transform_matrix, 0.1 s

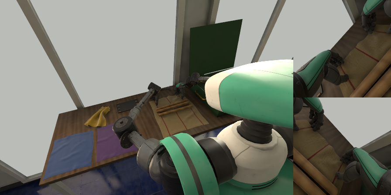R 650 -111 15, -1 0 -100, 96 26 -1, 40, tips 15 19 125, 21 74 125, 4 74 125, -13 75 122, -27 76 110. L 651 77 16, -2 0 -100, -97 25 2, 40, tips 15 -20 125, 21 -75 125, 4 -75 125, -12 -75 122, -28 -77 109. Base. Camera -90 318 700, 75 -17 -63, -29 -95 -8
right matrix: -0.263 0.965 -0.007 0.650 0.965 0.263 0.001 -0.111 0.002 -0.007 -1.000 0.015; gripper: 0.040; thumb: 0.015 0.019 0.125; index: 0.021 0.074 0.125; middle: 0.004 0.074 0.125; ring: -0.013 0.075 0.122; little: -0.027 0.076 0.110
left matrix: -0.254 -0.967 -0.018 0.651 -0.967 0.254 0.005 0.077 0.000 0.018 -1.000 0.016; gripper: 0.040; thumb: 0.015 -0.020 0.125; index: 0.021 -0.075 0.125; middle: 0.004 -0.075 0.125; ring: -0.012 -0.075 0.122; little: -0.028 -0.077 0.109
base: 0.000 0.000 0.000

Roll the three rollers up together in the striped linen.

right matrix: -0.263 0.965 -0.011 0.650 0.965 0.263 0.000 -0.111 0.003 -0.011 -1.000 0.013; gripper: 0.042; thumb: 0.015 0.019 0.124; index: 0.022 0.076 0.126; middle: 0.004 0.076 0.125
left matrix: -0.254 -0.967 -0.022 0.652 -0.967 0.254 0.006 0.077 0.000 0.023 -1.000 0.014; gripper: 0.042; thumb: 0.015 -0.019 0.125; index: 0.021 -0.077 0.126; middle: 0.004 -0.076 0.126
